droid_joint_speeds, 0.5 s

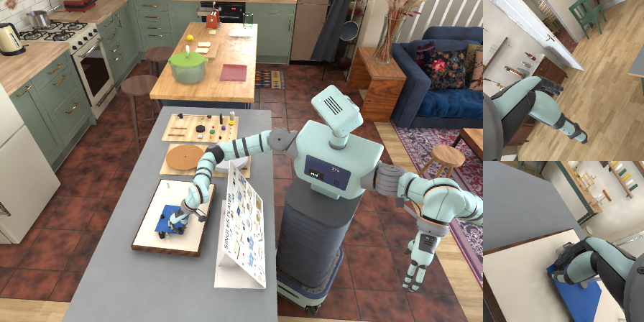R joints 53 65 -32 93 76 -109 106, 586 -408 72, -2 1 -100, 73 -68 -2, 12, tips 13 26 105, 20 47 105, 5 53 106. L joints 114 89 -62 99 129 -118 87, 496 332 391, 0 0 -100, -98 -20 0, 81, tips 13 10 103, 18 -89 104, 3 -90 105. Torso joints 211. Base. Camera 1032 176 1089, -62 -40 -68, -55 84 1

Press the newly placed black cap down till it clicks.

[0.00, 0.00, 0.00, 0.00, 0.00, 0.00, 0.00, 0.73, 0.000, -0.007, -0.002, 0.000, 0.015, 0.000, 0.000, 0.006, -0.002, 0.00, 0.00, 0.00, 0.00, 0.00, 0.00, 0.00, 0.00, 0.000, 0.000, 0.000, 0.000, 0.000, 0.000, 0.000, 0.000, 0.000, 0.000, 0.000, 0.000, 0.000]
